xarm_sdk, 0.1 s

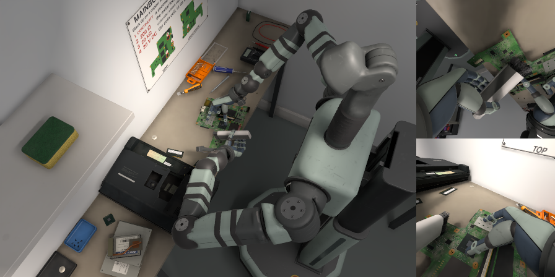R 472 -151 767, -7 58 -81, 99 11 0, 46, tips 13 -2 106, 16 77 107, 5 38 53, -9 36 47. L 364 -93 804, 18 -98 -8, 42 0 91, 36, tips 11 -13 104, 18 -61 105, 3 -62 105, -11 -63 103. Base. Camera 130 523 1971, 24 -42 -87, -90 -44 -4
right.set_servo_cartesian([472.2, -151.0, 766.9, -179.9, -36.0, 96.2])
right.set_gripper_position(486)
right.move_thumb(13.4, -1.5, 105.7)
right.move_index(15.7, 76.7, 107.5)
right.move_middle(5.2, 37.7, 52.7)
right.move_ring(-8.6, 36.0, 47.1)
left.set_servo_cartesian([363.7, -93.4, 804.5, 94.9, 24.2, 12.4])
left.set_gripper_position(385)
left.move_thumb(11.0, -12.5, 104.5)
left.move_index(17.8, -61.2, 105.0)
left.move_middle(3.3, -62.0, 105.0)
left.move_ring(-10.7, -62.7, 102.6)
base.move(0.0, 0.0, 0.0)

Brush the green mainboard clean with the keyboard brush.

right.set_servo_cartesian([471.0, -152.1, 760.4, -178.4, -35.6, 95.4])
right.set_gripper_position(334)
right.move_thumb(13.4, 13.5, 107.6)
right.move_index(13.6, 65.7, 108.5)
right.move_middle(5.2, 37.7, 52.6)
left.set_servo_cartesian([352.4, -94.1, 804.0, 95.0, 24.4, 12.5])
left.set_gripper_position(226)
left.move_thumb(16.1, -52.1, 90.5)
left.move_index(16.6, -41.1, 99.1)
left.move_middle(4.4, -50.4, 101.2)
left.move_ring(-10.2, -57.8, 101.2)
